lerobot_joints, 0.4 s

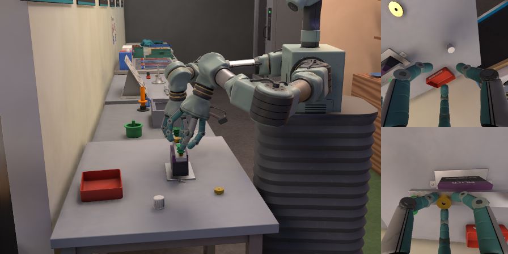R joints 85 0 -83 80 -143 126 147, 492 61 119, 2 -10 -99, 37 93 -9, 33, tips 0 -23 147, 21 12 147, -22 13 147. L joints 85 68 -72 131 -147 118 122, 447 345 191, 38 12 -92, -21 98 4, 54, tips 0 35 147, 30 -17 146, -30 -17 146. Torso joints 387. Base. Camera 311 1575 579, 9 -96 -27, -100 -9 -1
{"right_j1.pos": 85.0, "right_j2.pos": -0.2, "right_j3.pos": -83.4, "right_j4.pos": 80.2, "right_j5.pos": -142.9, "right_j6.pos": 125.8, "right_j7.pos": 146.7, "right_grip.pos": 23, "right_thumb_x.pos": 0.0, "right_thumb_y.pos": -23.1, "right_thumb_z.pos": 146.9, "right_index_x.pos": 20.7, "right_index_y.pos": 12.2, "right_index_z.pos": 146.8, "right_middle_x.pos": -22.4, "right_middle_y.pos": 12.9, "right_middle_z.pos": 147.0, "left_j1.pos": 84.5, "left_j2.pos": 68.2, "left_j3.pos": -72.5, "left_j4.pos": 131.3, "left_j5.pos": -146.8, "left_j6.pos": 118.1, "left_j7.pos": 121.6, "left_grip.pos": 38, "left_thumb_x.pos": 0.0, "left_thumb_y.pos": 35.0, "left_thumb_z.pos": 146.6, "left_index_x.pos": 30.2, "left_index_y.pos": -17.4, "left_index_z.pos": 146.4, "left_middle_x.pos": -30.4, "left_middle_y.pos": -17.4, "left_middle_z.pos": 146.4, "t1.pos": 386.7, "forward.pos": 0.0, "left.pos": 0.0, "turn_left.pos": 0.0}

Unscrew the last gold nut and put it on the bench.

{"right_j1.pos": 83.4, "right_j2.pos": -0.4, "right_j3.pos": -81.2, "right_j4.pos": 80.1, "right_j5.pos": -147.1, "right_j6.pos": 129.3, "right_j7.pos": 161.2, "right_grip.pos": 8, "right_thumb_x.pos": 0.0, "right_thumb_y.pos": -18.2, "right_thumb_z.pos": 146.4, "right_index_x.pos": 15.8, "right_index_y.pos": 9.2, "right_index_z.pos": 146.0, "right_middle_x.pos": -16.8, "right_middle_y.pos": 9.7, "right_middle_z.pos": 146.4, "left_j1.pos": 84.5, "left_j2.pos": 68.2, "left_j3.pos": -72.5, "left_j4.pos": 131.3, "left_j5.pos": -146.8, "left_j6.pos": 118.1, "left_j7.pos": 121.6, "left_grip.pos": 38, "left_thumb_x.pos": 0.0, "left_thumb_y.pos": 35.1, "left_thumb_z.pos": 146.5, "left_index_x.pos": 30.3, "left_index_y.pos": -17.5, "left_index_z.pos": 146.3, "left_middle_x.pos": -30.4, "left_middle_y.pos": -17.5, "left_middle_z.pos": 146.3, "t1.pos": 386.8, "forward.pos": 0.0, "left.pos": -0.1, "turn_left.pos": 0.0}
